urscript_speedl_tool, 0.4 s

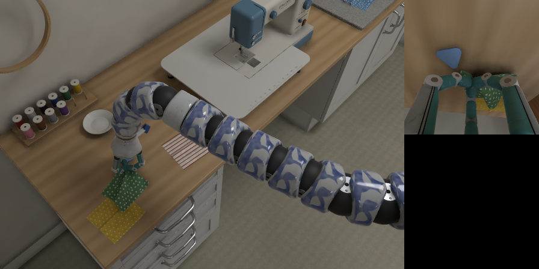R -244 1051 625, -15 98 -15, 43 -8 -90, 0, tips 0 -8 133, 6 5 133, -5 2 134. Camera 1076, 0 81 58, 100 0 0

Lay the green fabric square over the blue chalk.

speedl(in_tool([0.036, -0.129, -0.011, 0.20, 0.00, -0.19]), a=5)
rq_move(255)
set_thumb([0.000, 0.000, 0.000])
set_index([0.000, 0.000, 0.000])
set_middle([0.000, 0.000, 0.000])
